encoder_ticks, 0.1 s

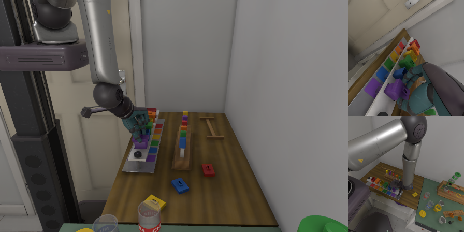R joints 49 66 -1 108 -118 -47 -22, 351 -160 102, 34 2 -94, 7 100 4, 30, tips 15 24 124, 24 70 125, 6 68 125, -10 43 56, -22 42 51. Torso joints 946. Camera 438 -843 493, 4 91 -42, 100 -4 1
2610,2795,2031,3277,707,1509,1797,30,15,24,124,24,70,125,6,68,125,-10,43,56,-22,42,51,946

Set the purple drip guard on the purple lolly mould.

2619,2798,2041,3275,699,1518,1801,32,15,22,124,24,72,125,6,70,125,-10,43,56,-22,42,51,947
